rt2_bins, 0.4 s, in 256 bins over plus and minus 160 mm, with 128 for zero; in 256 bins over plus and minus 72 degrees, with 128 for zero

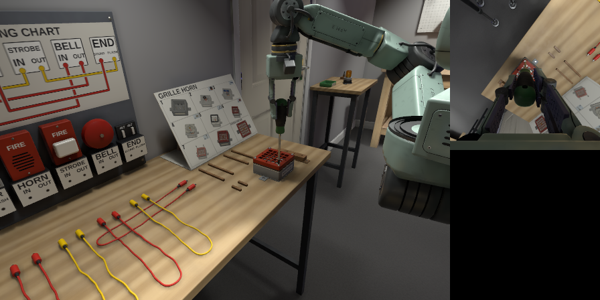R 582 -41 236, 0 0 -100, 62 78 0, 31. Base. Camera 131 483 449, 73 -52 -44, -60 -80 -6

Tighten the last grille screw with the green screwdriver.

0 129 126 127 128 128 203 209 128 128 128
